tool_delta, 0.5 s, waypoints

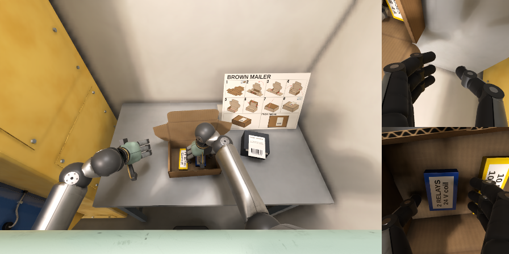R 43 764 367, -4 100 6, -100 -4 -5, 78, tips 0 -50 145, 23 47 147, 0 46 147, -23 46 147. L -210 632 342, 11 78 61, -97 22 -11, 33, tips 0 27 145, 23 -24 146, 0 -24 146, -23 -25 147. Base. Head 0 54. Camera 1643, 0 81 58, 100 0 0

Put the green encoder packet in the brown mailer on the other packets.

R498501417500482500498t500502500i500500500m500500500r500500500 L500500500500500500501t500500500i500500500m500500500r500500500 B500500500 E499500
